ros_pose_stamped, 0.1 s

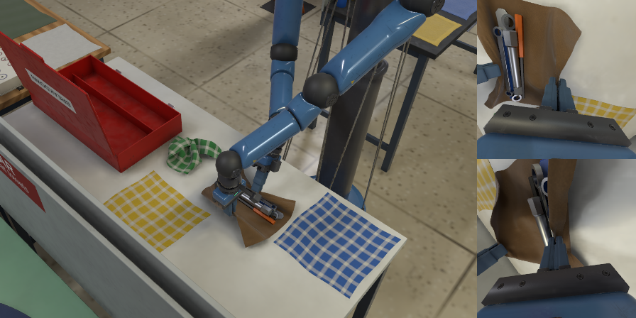R 477 18 45, 53 9 -84, -84 -1 -54, 3. L 630 37 88, -8 -5 -100, 100 0 -8, 8. Base. Camera 1336 678 1305, -52 -45 -72, -68 74 3
right_pose: {position: {x: 0.4767, y: 0.0178, z: 0.0446}, orientation: {x: -0.690, y: 0.666, z: -0.166, w: 0.229}}
right_gripper: {position: 0.0025}
left_pose: {position: {x: 0.6300, y: 0.0369, z: 0.0878}, orientation: {x: -0.704, y: -0.709, z: 0.045, w: 0.010}}
left_gripper: {position: 0.0075}
base: {forward: 0.0000, left: 0.0000, turn_left: 0.000}

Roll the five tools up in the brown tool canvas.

right_pose: {position: {x: 0.4795, y: 0.0172, z: 0.0441}, orientation: {x: -0.685, y: 0.663, z: -0.175, w: 0.246}}
right_gripper: {position: 0.0040}
left_pose: {position: {x: 0.6302, y: 0.0371, z: 0.0876}, orientation: {x: -0.704, y: -0.709, z: 0.046, w: 0.010}}
left_gripper: {position: 0.0055}
base: {forward: -0.0001, left: 0.0000, turn_left: 0.000}
